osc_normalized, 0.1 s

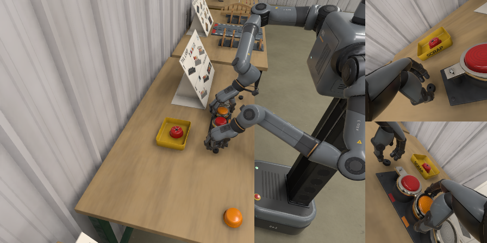R 470 85 60, 0 1 -100, 91 42 1, 82, tips 16 -1 123, 28 99 125, 6 95 125, -13 42 60. L 470 298 40, 0 1 -100, -96 -26 -1, 36, tips 17 -20 123, 26 -73 124, 6 -73 124, -13 -40 67. Base. Camera 487 960 767, 15 -72 -68, -97 -23 3

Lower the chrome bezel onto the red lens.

[-0.002, -0.002, -0.003, 0.000, 0.000, 0.000, -0.88, 0.000, 0.000, 0.000, 0.000, 0.000, 0.000, 0.000, 0.000, 0.000, 0.001, 0.000, 0.010, 0.000, 0.000, 0.000, 0.000, 0.000, 0.000, 0.26, 0.000, 0.000, 0.000, 0.000, 0.000, 0.000, 0.000, 0.000, 0.000, 0.000, 0.000, 0.000, 0.000, 0.000, 0.000]
